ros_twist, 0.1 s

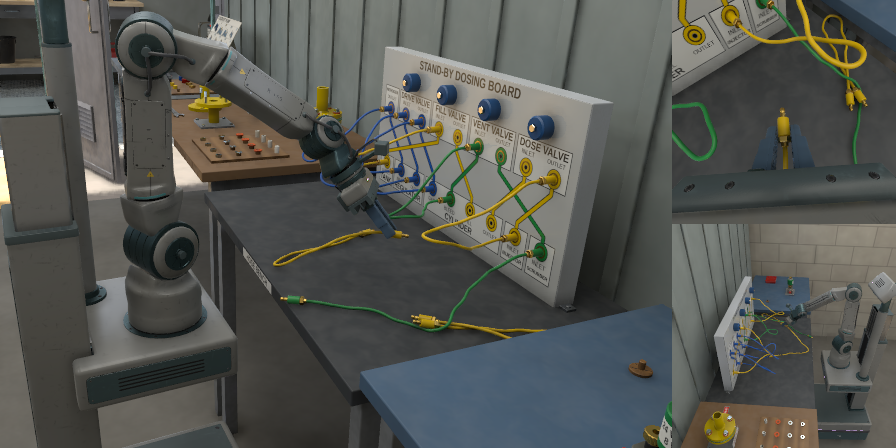R 467 -176 121, 51 -38 -77, -60 -80 0, 15. Base. Camera -189 -1175 604, 44 82 -37, 89 -46 4

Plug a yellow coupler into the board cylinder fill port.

twist: {linear: {x: 0.082, y: -0.028, z: -0.026}, angular: {x: 0.04, y: 0.01, z: 0.43}}
gripper: {position: 0.000}
cmd_vel: {linear: {x: 0.000, y: 0.000}, angular: {z: 0.00}}
